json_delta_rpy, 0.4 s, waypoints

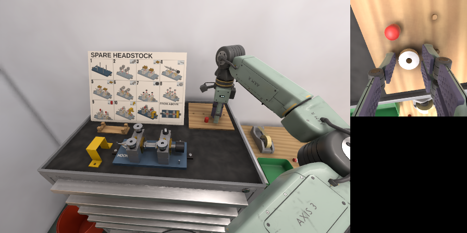R 724 -144 992, 0 0 -100, 98 -20 0, 38. Base. Camera 243 6 1348, 79 5 -61, 7 -100 0

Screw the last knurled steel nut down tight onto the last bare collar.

{"arm": {"position": {"x": 0.0, "y": 0.1, "z": 0.1}, "rotation": {"roll": 0.0, "pitch": -0.5, "yaw": 0.0}, "grip": 0.15}, "base": {"forward": -0.1, "left": 0.1, "turn_left": 0.0}}
